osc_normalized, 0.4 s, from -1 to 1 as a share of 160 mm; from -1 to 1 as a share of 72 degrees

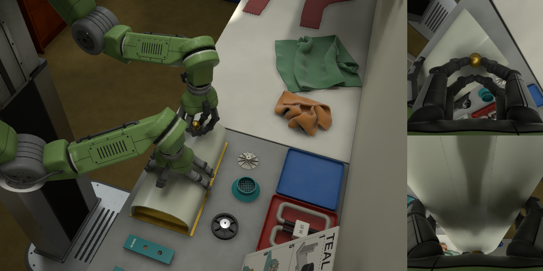R 364 30 825, 0 24 -97, -100 -1 0, 126, tips 19 -85 139, 18 84 139, -18 82 141, -18 -83 140. L 375 149 886, 0 0 -100, 69 72 0, 16, tips 18 16 146, 18 -16 146, -18 -6 143, -18 7 143. Base. Camera 612 -515 1704, -20 60 -77, 94 34 2

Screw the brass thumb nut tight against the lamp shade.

[0.000, 0.000, 0.000, 0.000, 0.000, 0.000, -1.00, 0.000, 0.000, 0.000, 0.000, 0.000, 0.000, 0.000, 0.000, 0.000, 0.000, 0.000, 0.000, -0.085, -0.022, 0.001, 0.002, -0.001, -0.671, 0.99, 0.000, 0.000, 0.000, 0.000, -0.007, 0.007, 0.000, 0.000, 0.000, 0.000, 0.004, 0.007, 0.000, 0.000, 0.000]
